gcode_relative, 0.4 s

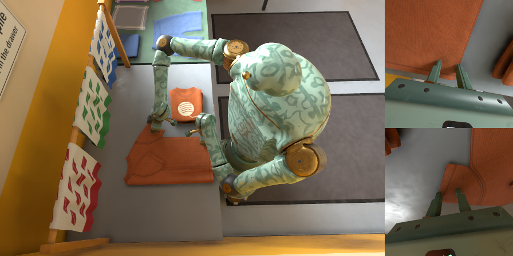R 504 -274 817, 32 -13 -94, 38 93 0, 33. L 280 -101 814, 1 1 -100, -37 -93 -1, 35. Base. Camera 494 265 1896, -16 -38 -91, -92 40 -1

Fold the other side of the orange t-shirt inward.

T1 G91 G1 X1.9 Y4.8 Z0.0 A0.0 B-0.1 C-0.1 S20.3
T2 G91 G1 X2.4 Y5.2 Z0.0 A0.0 B0.0 C0.0 S23.0
